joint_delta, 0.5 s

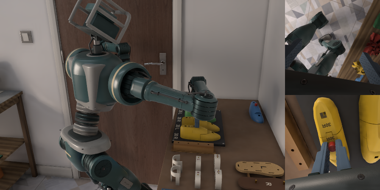R joints 67 74 -74 123 -99 89 100, 359 -312 83, -1 -2 -100, 78 62 -1, 13. L joints 96 41 -78 142 106 -96 147, 250 120 202, 0 -1 -100, 70 -71 1, 110. Torso joints 346. Base. Camera -588 -1121 716, 57 74 -36, 78 -62 -4

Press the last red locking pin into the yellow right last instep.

R507501506502509510500514 L499500499501499500500500 B500500500
